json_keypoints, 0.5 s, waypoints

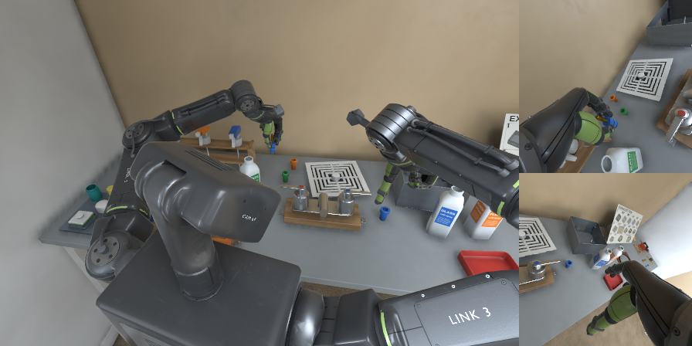R 381 -294 289, 0 0 -100, 75 -66 0, 96, tips 15 -12 123, 23 106 124, 6 106 125, -9 40 67, -21 39 60. L 577 77 235, 0 0 -100, -96 28 0, 13, tips 15 -32 124, 23 -59 125, 7 -61 125, -11 -43 56, -22 -42 51. Base. Camera -156 -188 716, 72 32 -61, 36 -93 -5
{"right": {"points": [381.8, -294.1, 408.7, 338.0, -255.4, 288.9, 424.9, -332.3, 288.5], "thumb": [15.1, -12.3, 123.0], "index": [23.3, 105.5, 124.3], "middle": [5.9, 106.3, 125.3], "ring": [-9.5, 39.9, 66.5], "little": [-21.1, 38.7, 60.1]}, "left": {"points": [577.3, 76.9, 354.9, 561.2, 81.7, 235.0, 592.5, 72.6, 234.9], "thumb": [15.1, -32.4, 124.0], "index": [23.5, -58.9, 125.3], "middle": [6.7, -61.1, 125.3], "ring": [-10.6, -42.5, 55.8], "little": [-22.2, -42.1, 50.9]}, "base": [0.0, 0.0, 0.000]}

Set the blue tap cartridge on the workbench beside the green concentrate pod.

{"right": {"points": [381.7, -294.2, 408.6, 338.0, -255.4, 288.8, 424.9, -332.2, 288.4], "thumb": [14.9, -12.0, 123.1], "index": [23.1, 105.6, 124.2], "middle": [6.0, 106.3, 125.3], "little": [-20.9, 38.5, 60.0]}, "left": {"points": [614.3, 10.2, 270.9, 604.8, 12.7, 150.9, 623.9, 7.0, 150.9], "thumb": [15.1, -42.4, 121.0], "index": [22.6, -54.3, 123.9], "middle": [6.4, -55.3, 123.2], "ring": [-10.8, -42.8, 55.5], "little": [-21.8, -42.1, 50.9]}, "base": [-0.1, -0.1, 0.000]}
